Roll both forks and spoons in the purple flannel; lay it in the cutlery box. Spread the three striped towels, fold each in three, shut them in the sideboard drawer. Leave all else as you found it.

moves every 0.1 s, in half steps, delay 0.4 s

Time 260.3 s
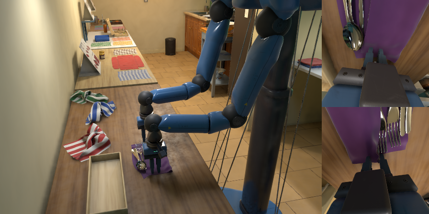C525 R480686542500600500402500481022e551623580 L491687482500600500598500520013e571623485

hold
R500500500500500500496 L500500500500500500497
hold
R500500500500500500497
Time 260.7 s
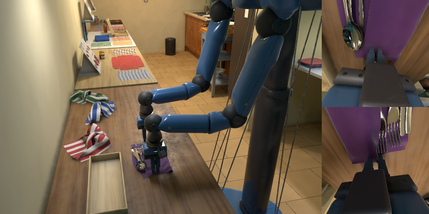C525 R480686542500600500402500481014e551623580 L491687482500600500598500520003e571623485

hold
R500500500500500500497
hold
hold
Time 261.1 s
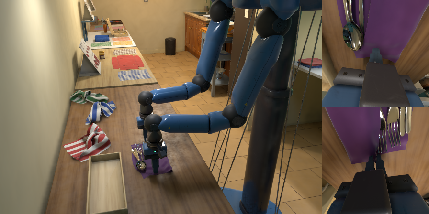C525 R480686542500600500402500481005e551623580 L491687482500600500598500520000e571623485

hold
hold
R500500500500500500505
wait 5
L502498501
L504496501
L504496501
L503496500
L502496501
